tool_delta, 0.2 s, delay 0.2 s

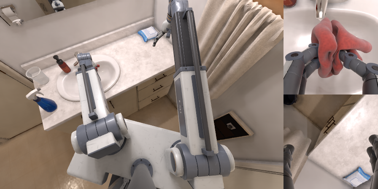R 148 505 571, 0 100 0, -97 0 25, 126, tips 0 -75 146, 12 74 147, -12 74 147. L -388 714 560, -32 86 40, 84 6 54, 10, tips 0 19 143, 12 -9 146, -12 -8 146. Camera 1664, 0 90 44, 100 0 0

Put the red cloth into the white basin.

R500500500500500500500 L487484541498511499490t500476489i500521489m500520489
